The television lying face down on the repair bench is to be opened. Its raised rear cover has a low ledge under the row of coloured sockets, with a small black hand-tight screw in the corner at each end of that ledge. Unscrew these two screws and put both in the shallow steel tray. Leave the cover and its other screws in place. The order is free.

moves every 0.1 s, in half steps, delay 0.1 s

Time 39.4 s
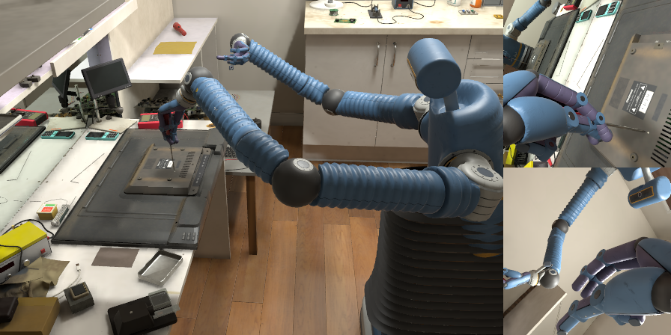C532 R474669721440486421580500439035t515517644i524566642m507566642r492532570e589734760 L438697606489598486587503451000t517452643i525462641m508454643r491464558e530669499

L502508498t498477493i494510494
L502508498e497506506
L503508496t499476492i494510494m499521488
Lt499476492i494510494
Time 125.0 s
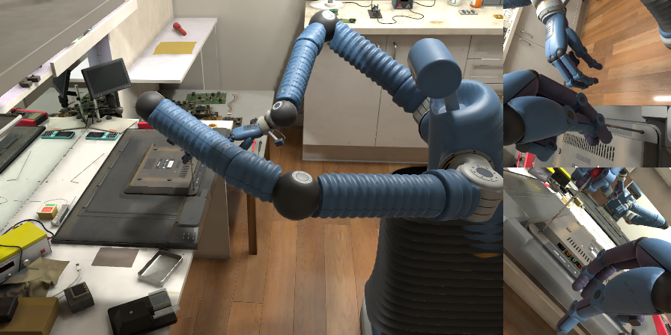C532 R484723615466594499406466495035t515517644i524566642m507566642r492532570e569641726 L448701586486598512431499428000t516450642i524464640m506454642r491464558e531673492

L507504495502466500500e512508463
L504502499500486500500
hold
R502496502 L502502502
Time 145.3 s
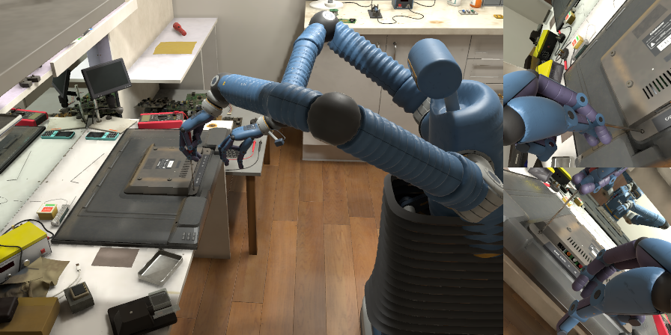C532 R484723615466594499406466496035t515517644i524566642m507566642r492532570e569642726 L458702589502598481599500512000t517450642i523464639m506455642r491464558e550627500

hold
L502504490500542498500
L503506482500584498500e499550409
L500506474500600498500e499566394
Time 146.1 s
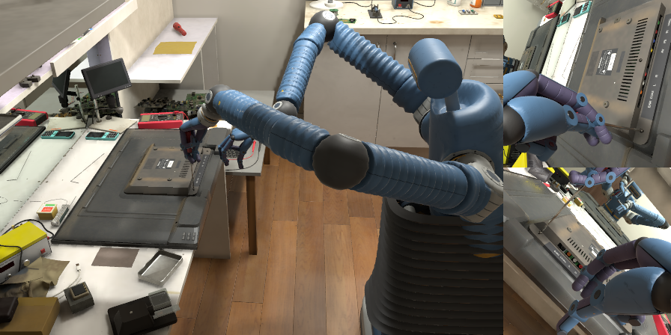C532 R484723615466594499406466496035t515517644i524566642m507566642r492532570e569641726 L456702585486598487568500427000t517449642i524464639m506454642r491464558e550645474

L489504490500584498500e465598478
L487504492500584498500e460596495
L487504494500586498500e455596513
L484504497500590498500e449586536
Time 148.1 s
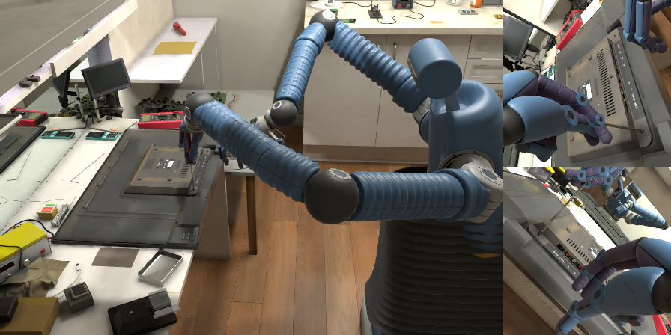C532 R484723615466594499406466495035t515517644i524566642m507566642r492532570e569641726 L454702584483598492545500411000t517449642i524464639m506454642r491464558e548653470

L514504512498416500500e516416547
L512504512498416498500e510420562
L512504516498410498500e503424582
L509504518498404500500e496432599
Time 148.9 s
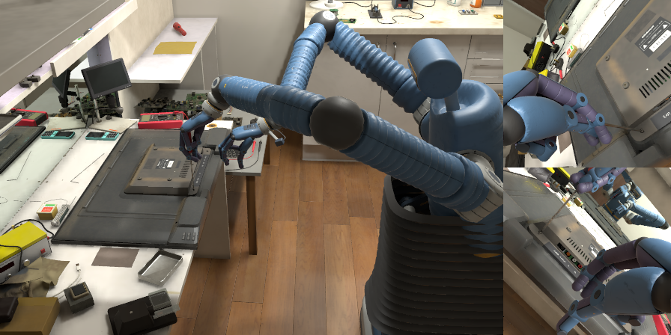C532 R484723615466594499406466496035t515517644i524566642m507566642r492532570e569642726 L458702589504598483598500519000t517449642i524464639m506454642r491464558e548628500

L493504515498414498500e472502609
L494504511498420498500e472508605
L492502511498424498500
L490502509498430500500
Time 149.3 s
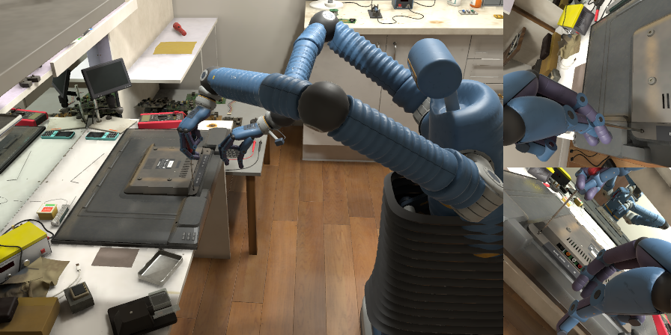C532 R485723615466594499406466496035t515517644i524566642m507566642r492532570e569641726 L457702592513598488572499570000t517449642i524464639m506454642r491464558e544628519

L491502507498434500500
L491502503498442498500e477532563
L496502501498464498500
L500502500500486500500
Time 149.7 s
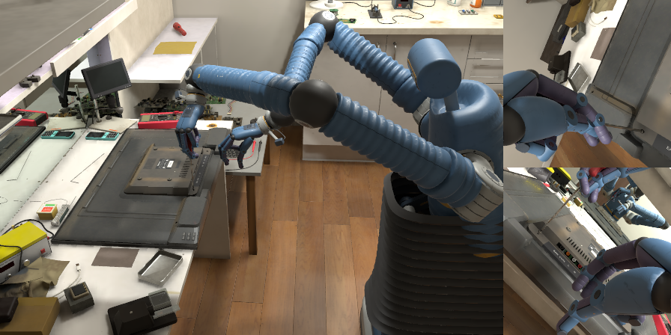C532 R484723615466594498406466496035t515517644i524566642m507566642r492532570e569641726 L455702594518598493541499591000t517450642i524464639m506454642r491464558e541631530

hold
hold
hold
L496502499500472500500
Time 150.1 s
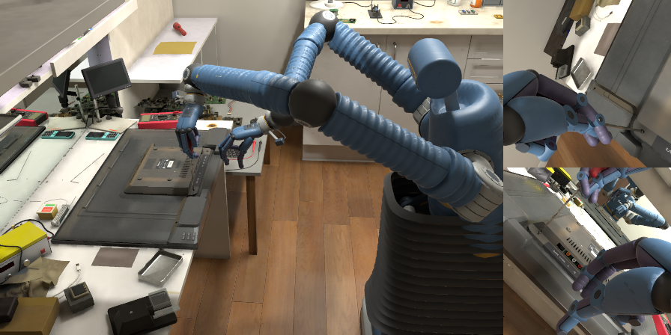C532 R485723615466594498406466496035t515517644i524566642m507566642r492532570e569641726 L455702594518598493540499592000t517450642i524464639m506454642r491464558e541631530

L492502501500444500500
L488502502500432498500e471550562
L488504498500432498500e482534572
L488504496500432498500e501512591
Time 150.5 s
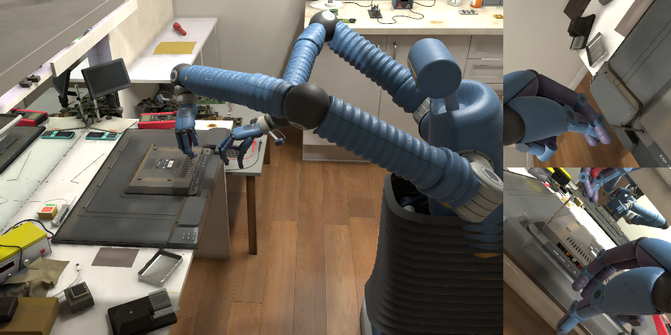C532 R484723615466594498406466495035t515517644i524566642m507566642r492532570e569641726 L452702595519598501497499600000t517450642i524464639m506454642r491464558e538637540

L490504496500434500500e513500606
L492502499500456502500e509506581
Le499514540
L501502496502496500500
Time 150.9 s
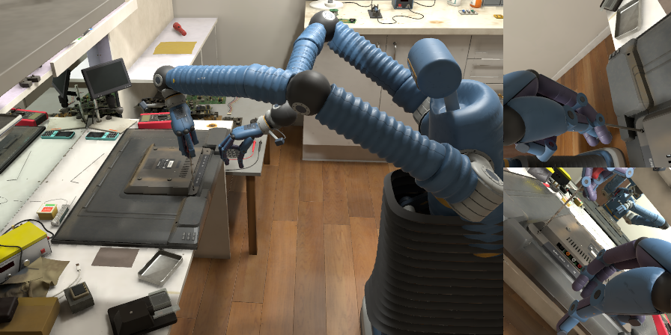C532 R485723615466594498406466496035t515517644i524566642m507566642r492532570e569642726 L450702595518598506466500594000t516449642i524464639m506454642r491464558e541635554

R501496496
hold
hold
Lt500476492m498521488
hold
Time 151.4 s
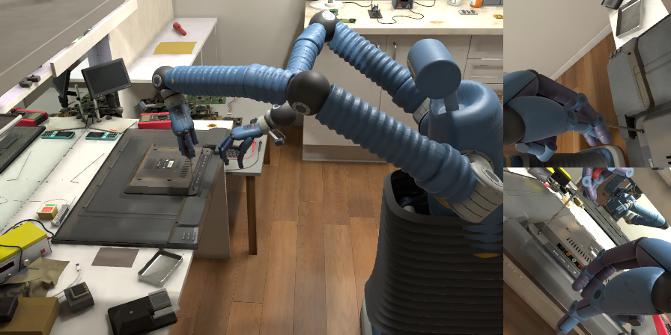C532 R484723615466594498406466496035t515517644i524566642m507566642r492532570e569642726 L450702595518598507466500594000t517449642i524464640m506454642r491464558e541635554

hold
hold
L500500498
hold
L498500500
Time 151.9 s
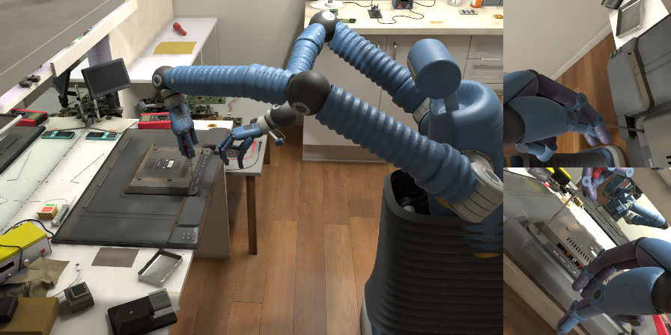C532 R484723615466594498406466496035t515517644i524566642m507566642r492532570e569642726 L450702595518598507466500594000t517449643i524464640m506454642r491464558e541635554

hold
hold
L500500498
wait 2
L500500498
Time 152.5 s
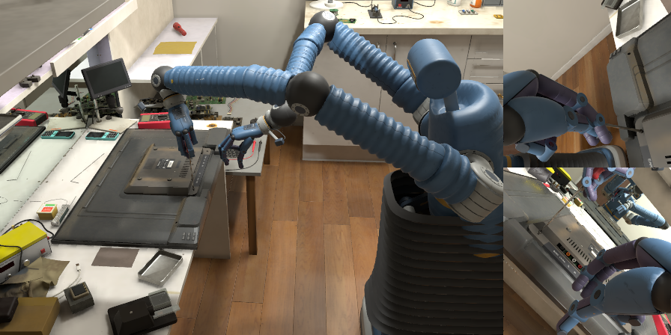C532 R484723615466594498406466496035t515517644i524566642m507566642r492532570e569642726 L450702595519598507466500594000t517449643i524464640m506454642r491464558e540636554

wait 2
L504502499
L509502497500506502500
L516504499500530502500e496496473
L522506500502558502500e494492436
L525506498502584500500e491498409
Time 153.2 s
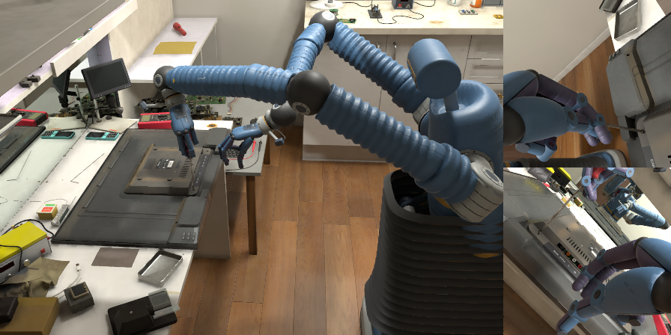C532 R484723615466594498406466496035t515517644i524566642m507566642r492532570e569641726 L452702595519598504479500598000t517449643i524464640m506454642r491464558e541632547

L523506498502600500500e499490409
L521506495502606500500e501494399
L524506492500608498500e506494393
L520506487500610498500e512494391
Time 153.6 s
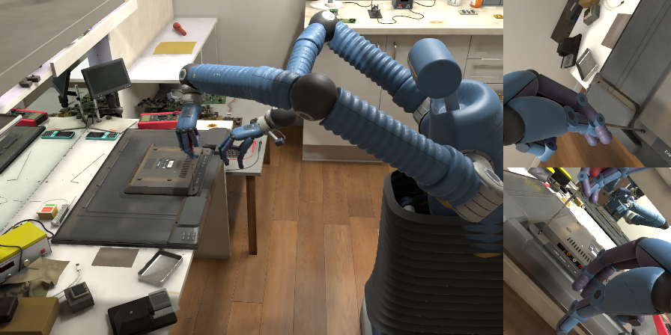C532 R485723615466594498406466496035t515517644i524566642m507566642r492532570e569641726 L456702594517598491546500589000t517449643i524464640m506454642r491464558e543629526

L517506485502610500500e516496389
L515506480502608498500e516510381
L512506480502608498500e512526376
L508506479502610498500e511540374
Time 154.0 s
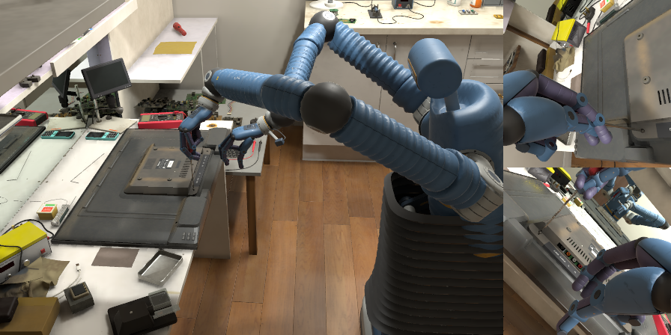C532 R485723615466594498406466495035t515517644i524566642m507566642r492532570e569642726 L458702590506598482595500531000t517449643i524464640m506454642r491464558e548628502

L506506477502608498500e506558377
L502504478502604498500e500570391
L497504481502598498500e493582406
L495504483502592498500e488584425
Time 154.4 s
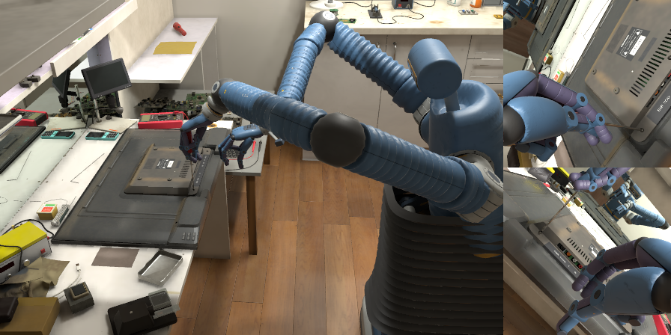C532 R484723615466594499406466495035t515517644i524566642m507566642r492532570e569642726 L457702586492598482591500459000t517448643i524463640m506454642r491464558e550638480

L492504485502588498500e483588442
R502496502 L494504489500566498500
L497504495500534498500
L500504500500510498500
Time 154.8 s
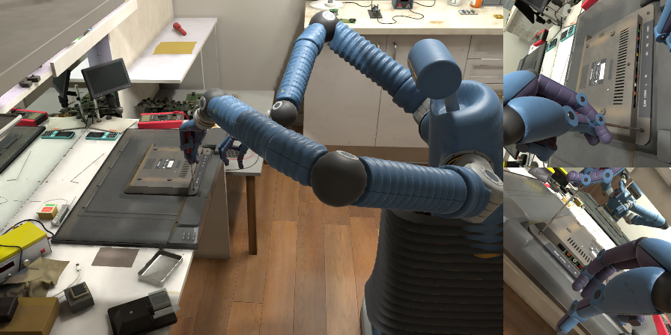C532 R484723615466594499406466495035t515517644i524566642m507566642r492532570e569642726 L455702584484598489558500419000t517449643i524463640m506454642r491464558e549650471

L502504500
hold
R502498500 L502502500
L502498500
L502492500
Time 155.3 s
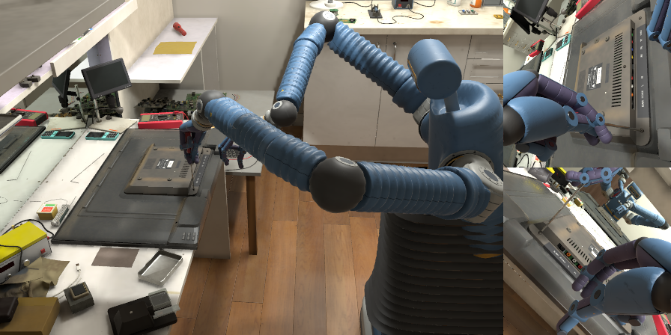C532 R484723615466594499406466495035t515517644i524566642m507566642r492532570e569642726 L455702584484598489557500418000t517449643i524464640m506454642r491464558e549651471

L504486503
L502480500498508500500
L498484498498536500500
L491494494500566498500e470570499
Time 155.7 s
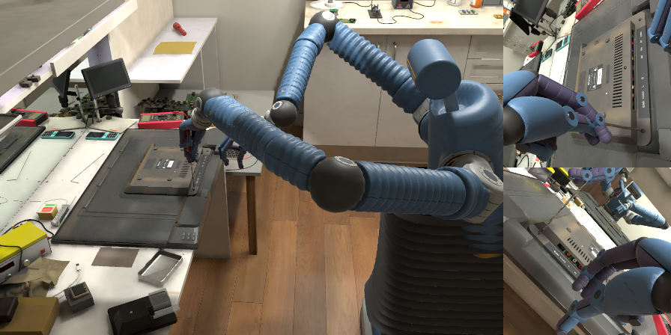C532 R484723615466594499406466495035t515517644i524566642m507566642r492532570e569642726 L455699584484598489553499415000t517449643i524464640m506454642r491464558e548653470

L485502493500584498500e462584508
L482498497502590500500e455580529
L486496502502592500500e449572550
R504498503 L485498504500594500500e448560570
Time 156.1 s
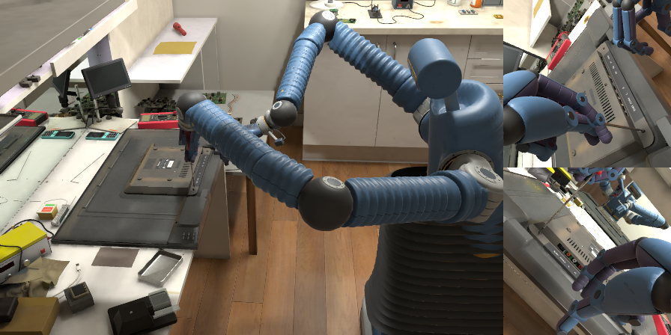C532 R484723615466594499406466495035t515517644i524566642m507566642r492532570e569641726 L452699583481598500497500400000t517449643i524464640m506454642r491464558e540668474

L485498508500596500500e444546594
L486498512500596500500e445534610
L488496514498596500500e451518626
L489496514498594500500e457508635
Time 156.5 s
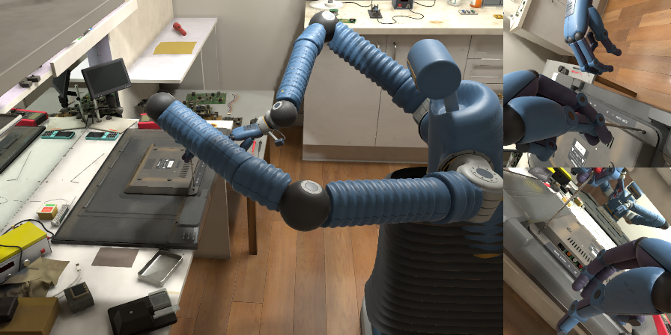C532 R484723615466594499406466495035t515517644i524566642m507566642r492532570e569641726 L448700585485598513434500425000t517449643i524464640m506454642r491464558e530674493

R502498500 L494498513498576500500
L498498510498552500500
L501496506496536499500
R502496498 L501496506498530502500e493488556
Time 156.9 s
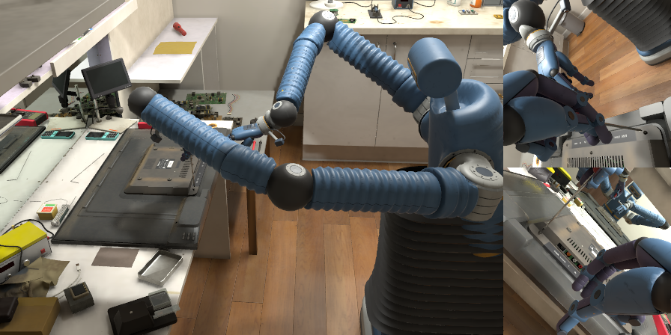C532 R484723615466594499406466495035t515517644i524566642m507566642r492532570e569641726 L447700587493598519407501464000t517449643i524464640m506454642r491464558e526674509

L501498508498530502500e501454557
Re492510497 L501498506498530500500e510426562
L501490504498524500500e516426561
R504496501 L502492498500512502500e508464536
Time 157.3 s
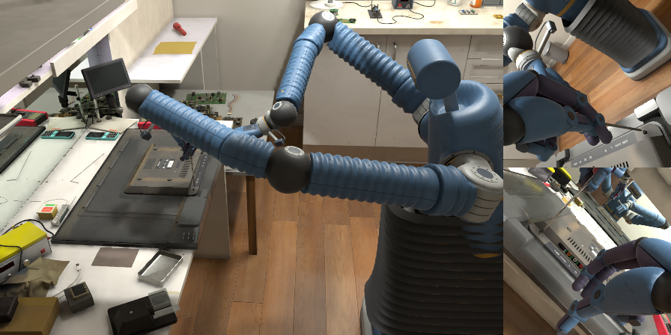C532 R484723615466594499406466496035t515517644i524566642m507566642r492532570e569641726 L447700589498598519401501485000t517449643i524464640m506454642r491464558e528661518

R502498500
hold
L500498498
hold
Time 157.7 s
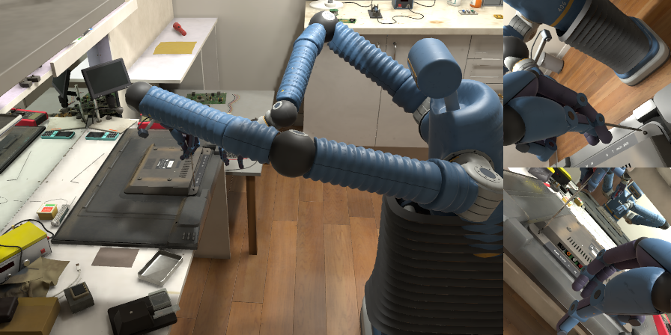C532 R484723615466594499406466495035t515517644i524566642m507566642r492532570e569642726 L447700589498598519401500489000t517449643i524464640m506454642r491464558e528659519

hold
hold
hold
hold
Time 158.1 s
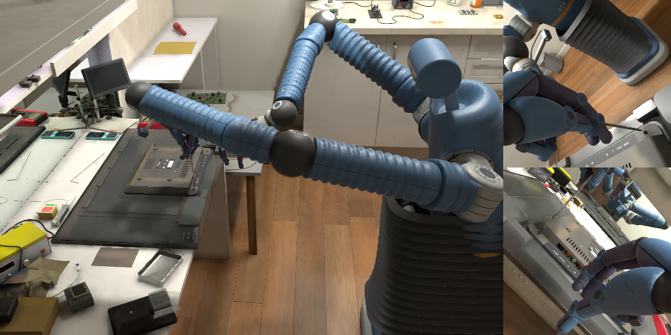C532 R484723615466594499406466496035t515517644i524566642m507566642r492532570e569642726 L447700589498598519401500488000t517449643i524464640m506454642r491464558e528659519

hold
R502496498 L502496500
L502498500
L502500500500500502500
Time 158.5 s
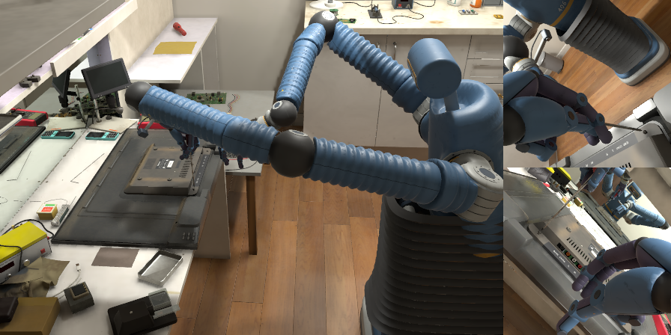C532 R484723615466594499406466495035t515517644i524566642m507566642r492532570e569642726 L447700589498598519401500488000t517449643i524464640m506454642r491464558e528659519

L502498498
hold
L502496498
hold
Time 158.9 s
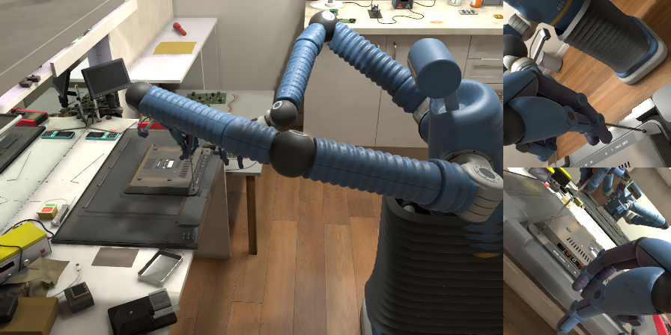C532 R484723615466594499406466495035t515517644i524566642m507566642r492532570e569642726 L447700589497598519401499488000t517449643i524464640m506454642r491464558e528659519

hold
L502498498
L502500498
L502502498
L502502498
L502502500
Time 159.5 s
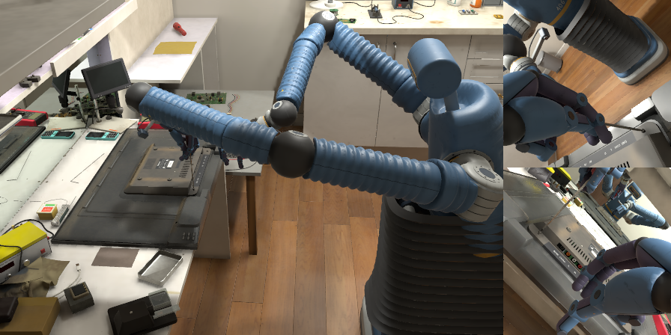C532 R484723615466594499406466495035t515517644i524566642m507566642r492532570e569642726 L447701589497598519401499488000t517449643i524464640m506454642r491464558e528660519

L502502498500498500500
L505500497500488500500
L503500494500476500500
L506500491502464500500e502502466
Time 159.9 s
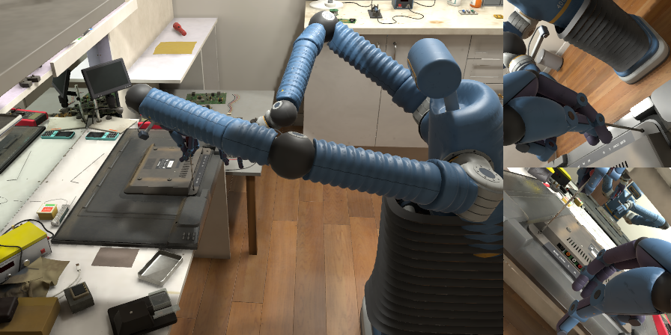C532 R484723615466594498406466495035t515517644i524566642m507566642r492532570e569642726 L447702589496598519402499483000t517449643i524464640m506454642r491464558e529660516

L506502491502456500500e508500453
L508502489500448500500e508512439
L508502491500446500500e503530436
L505502493500464500500e501530458
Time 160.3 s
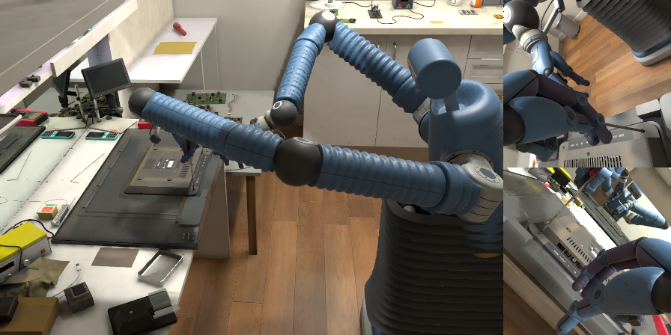C532 R484723615466594499406466496035t515517644i524566642m507566642r492532570e569642726 L447702587490598516412499452000t517449643i524464640m506454642r491464558e531660502

hold
hold
L502502502
R502496500
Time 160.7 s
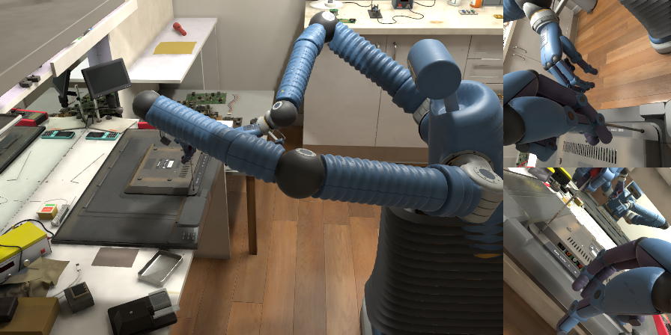C532 R484723615466594499406466495035t515517644i524566642m507566642r492532570e569642726 L447702587488598516418499443000t517449643i524464640m506454642r491464558e532662500

L507504497500478500500e500522478
L512504492500442500500
R502496498 L514504486500412500500
L520504487500398500500e546474404
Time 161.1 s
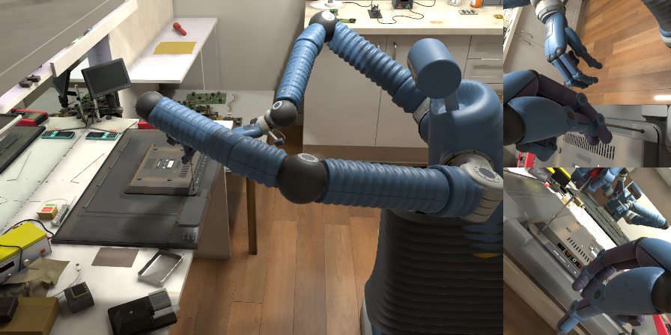C532 R484723615466594498406466495035t515517644i524566642m507566642r492532570e569642726 L448702585485598512435499424000t517449643i524464640m506454642r491464558e536662487

L522504491500394500500e554452420
L521504497500398500500e553432448
L518504501500402500500e550416478
R502496502 L517504505498410500500e549400508
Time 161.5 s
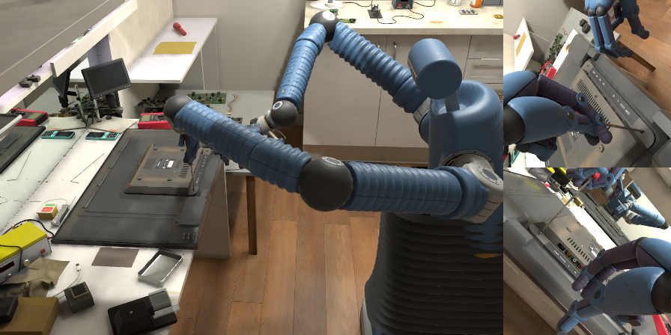C532 R485723615466594499406466496035t515517644i524566642m507566642r492532570e569642726 L452702584481598499502499400000t517449643i524464640m506454642r491464558e548647475

L517504507498414500500e546388538
L514502511498416500500e547376569
R500494502 L512502512498416500500e550368602
L510502512498418502500e540390612
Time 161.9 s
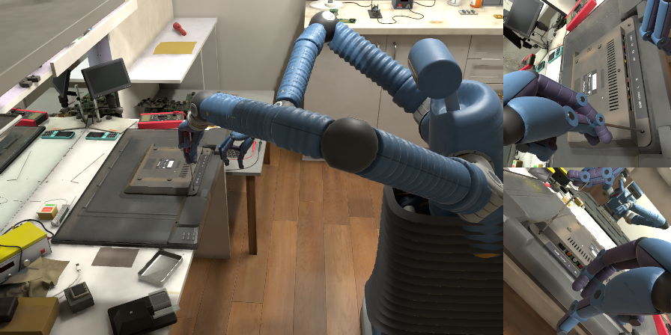C532 R484723615466594499406466495035t515517644i524566642m507566642r492532570e569642726 L455702584486598489560499420000t517449643i524464640m506454642r491464558e559621486

L508502512498420502500e520432599
L506502511498422502500e496474574
R500498498 L504502511498426500500e477504555
L504502511498430500500e463524542
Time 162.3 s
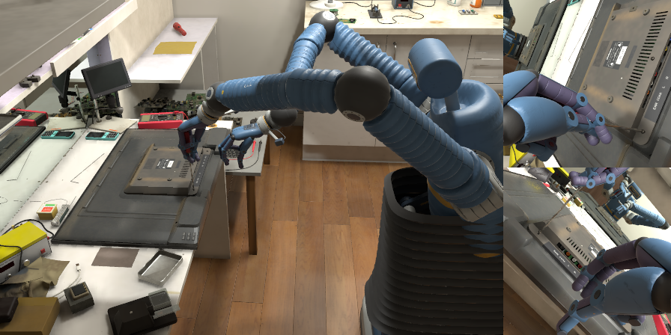C532 R484723615466594498406466495035t515517644i524566642m507566642r492532570e569642726 L456702586495598482593499463000t517449643i524464640m506454642r491464558e562612501

L502502512498430502500e453536539
R502496498 L502502512498430502500e445548538
L500502512498430500500e439560537
L498502512498432500500e435570538
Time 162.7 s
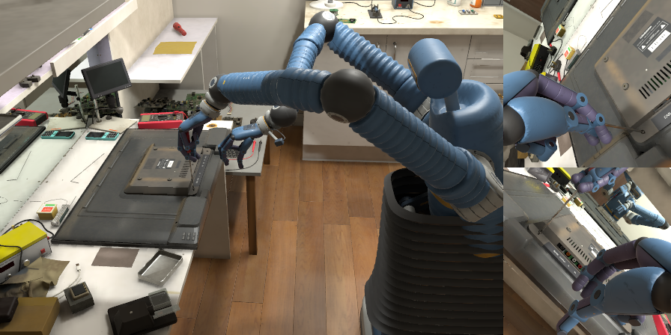C532 R484723615466594499406466496035t515517644i524566642m507566642r492532570e569642726 L457701589504598482599498512000t517449643i524464640m506454642r491464558e553620507

L496502512498432500500e445558550
L494502511498430500500e460536568
L494502511498430500500t500477492m498521489e470524580
R502496500 L494500511500432500500e464538569
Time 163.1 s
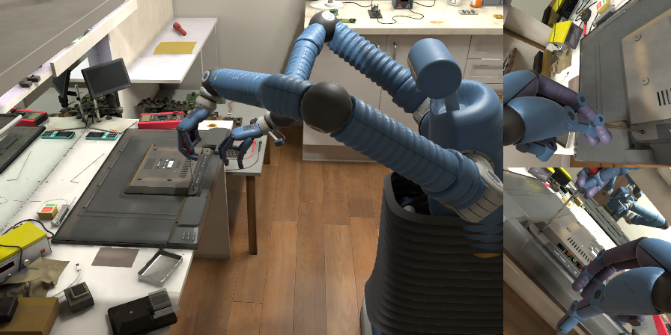C532 R484723615466594499406466495035t515517644i524566642m507566642r492532570e569642726 L456701592513598485582498557000t517449643i524464640m506454642r491464558e545627518

L492502509500432500500e460552560
L493502503498448500500e468546545
hold
L502500498500494500500
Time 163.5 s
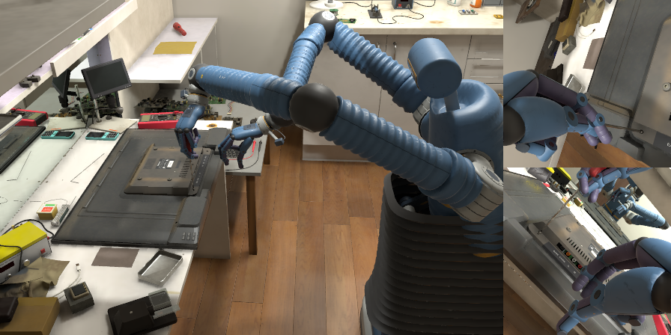C532 R484723615466594498406466496035t515517644i524566642m507566642r492532570e569642726 L455702594517598491553499585000t516449643i524464640m506454642r491464558e540633526

L502500498
hold
L500500498500494500500
L496502501500472500500
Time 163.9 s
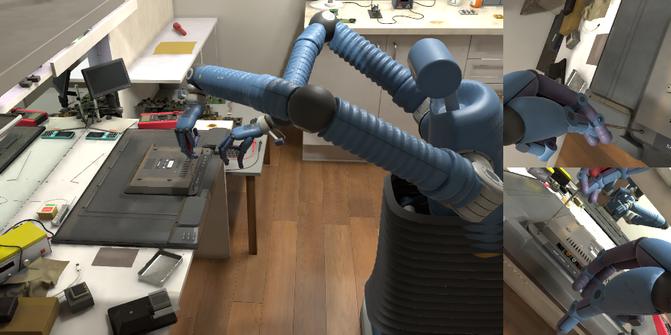C532 R484723615466594499406466496035t515517644i524566642m507566642r492532570e569642726 L455701594518598491552499586000t516449643i524464640m506454643r491464558e540633526

L491502503500452500500e482530550
L489502502500442500500e478536557
L490502500500438500500e477544553
L490502498500438500500e486532561
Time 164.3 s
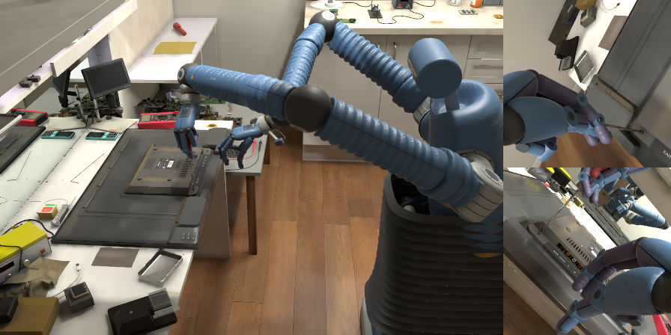C532 R484723615466594498406466495035t515517644i524566642m507566642r492532570e569642726 L453701595520598497520499598000t516448643i524464640m506454643r491464558e537638535

L490502498500438500500e501508579
L492502499500438500500e515494594
L492502497500444502500e515496594
L494500497502466502500e506506562
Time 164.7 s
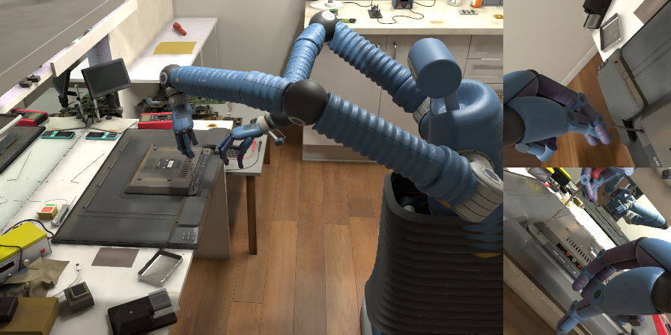C532 R484723615466594498406466496035t515517644i524566642m507566642r492532570e569642726 L451702595519598505477499597000t516448643i524464640m506454643r491464558e540636551

hold
hold
hold
hold
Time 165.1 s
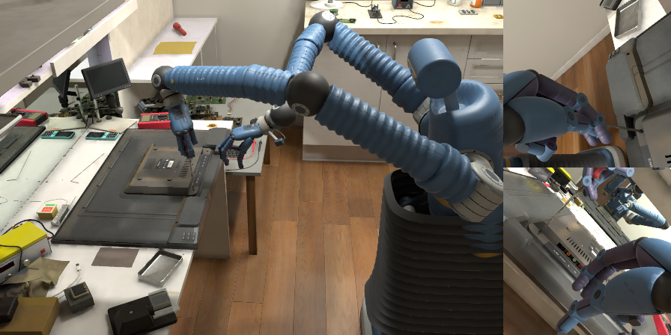C532 R484723615466594499406466495035t515517644i524566642m507566642r492532570e569642726 L450702594519598507467499594000t516448643i524464640m506454643r491464558e540635553

hold
L502498500
hold
L500496498
hold
Le495512515
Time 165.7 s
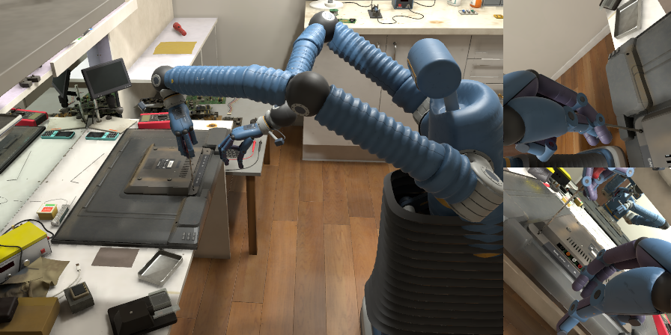C532 R484723615466594498406466496035t515517644i524566642m507566642r492532570e569642726 L450701595519598507467499594000t516448643i524464640m506454643r491464558e540635553

Re496502497 L502494500
hold
hold
hold
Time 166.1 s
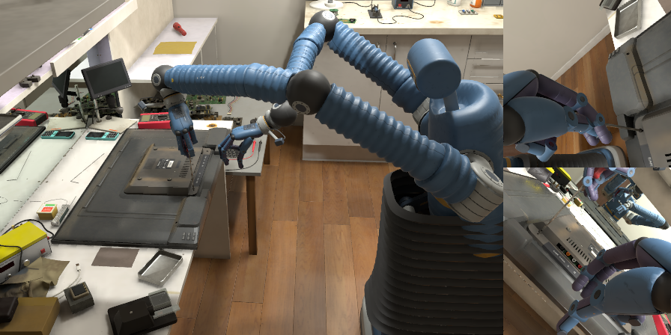C532 R484723615466594498406466495035t515517644i524566642m507566642r492532570e569641726 L450701595519598507467499594000t516448643i524464640m506454643r491464558e541635555

hold
hold
L503496496
L505496497
L507496497
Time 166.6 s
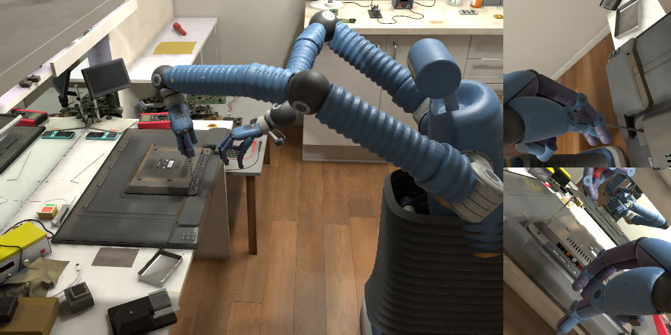C532 R484723615466594498406466496035t515517644i524566642m507566642r492532570e569641726 L450701595519598507467499594000t516448643i524464640m506454643r491464558e541634554

hold
L507496497e488516496
L507498497
L507498497
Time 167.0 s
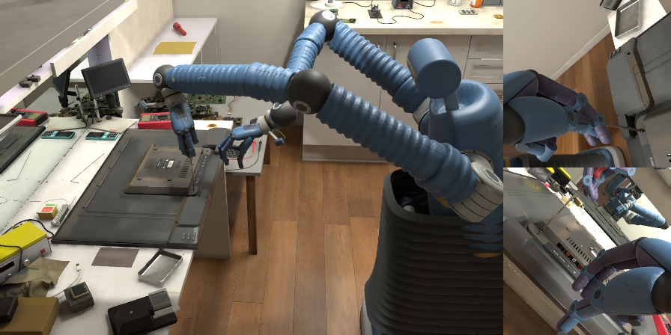C532 R484723615466594498406466496035t515517644i524566642m507566642r492532570e569641726 L451701595518598508467499594000t517448643i524464640m506454643r491464558e541634552

hold
L504496499
hold
hold
